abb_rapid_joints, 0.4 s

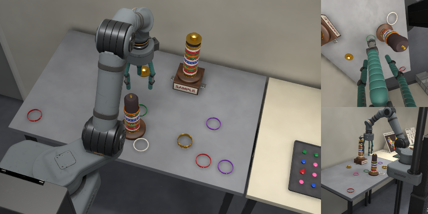R joints 40 -42 24 104 -16 62 56, 530 -89 198, -1 1 -100, -95 -32 1, 76. Torso joints 782. Base. Camera -396 -417 1388, 57 15 -81, 29 -96 3
MoveAbsJ [40.2,-41.8,23.6,104.3,-16.0,61.6,55.9], vmax, fine, tool0;
g_MoveTo 76.0;
Set_torso [782.4];
Set_base [0.0,0.0,0.0];

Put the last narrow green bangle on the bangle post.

MoveAbsJ [40.4,-42.5,37.0,110.1,-9.8,38.3,69.0], vmax, fine, tool0;
Set_base [0.0,-0.2,0.0];
